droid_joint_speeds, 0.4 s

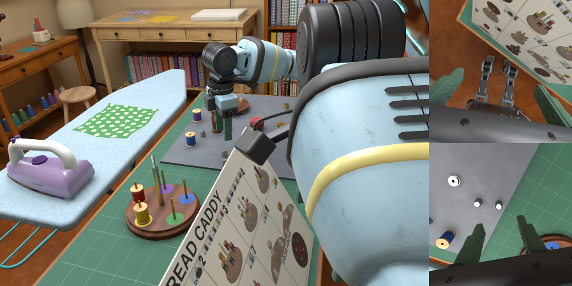R joints -35 96 82 105 96 -105 7, 418 -501 128, 1 -1 -100, -26 97 -1, 51. L joints 143 18 -64 103 -59 114 -83, 362 53 299, 0 0 -100, 0 -100 0, 110. Torso joints 358. Base. Camera 492 327 592, -5 -86 -52, -99 10 -7

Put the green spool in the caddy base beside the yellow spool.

[0.22, -0.71, 0.07, 0.34, -0.10, -0.32, -0.62, 0.54, 0.00, 0.00, 0.00, 0.00, 0.00, 0.00, 0.00, 0.00, 0.000, 0.000, 0.000, 0.000]
